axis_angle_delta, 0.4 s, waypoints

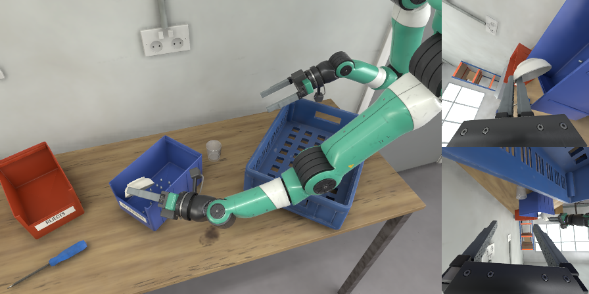R 317 -64 198, 83 35 -44, -33 94 13, 80. L 610 330 153, 98 -14 -12, -17 -52 -84, 5. Base. Camera 279 761 825, 16 -68 -72, -98 -22 0

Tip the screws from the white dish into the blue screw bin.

right position: 0.0 0.0 0.0
left position: -0.5 0.3 0.6; rotation: -0.65 -0.73 0.23 4.4; gripper: 0.0
base: 0.0 0.0 0.0
